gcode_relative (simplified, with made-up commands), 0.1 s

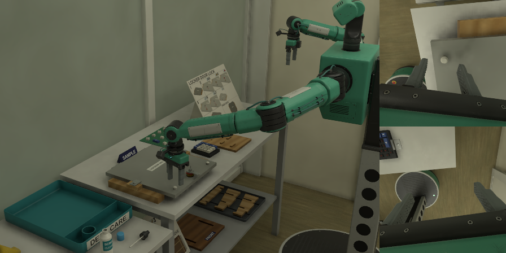R 435 -428 1188, 0 0 -100, 0 -100 0, 110. L 550 705 953, 0 0 -100, 94 -33 0, 54. Base. Camera -286 2186 1887, 43 -82 -38, -89 -46 0

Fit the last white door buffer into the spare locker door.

T1 G91 G1 X-0.4 Y0.0 Z0.1
T2 G91 G1 X-5.6 Y-0.2 Z20.3 A0.0 B0.0 C0.0 S90.4
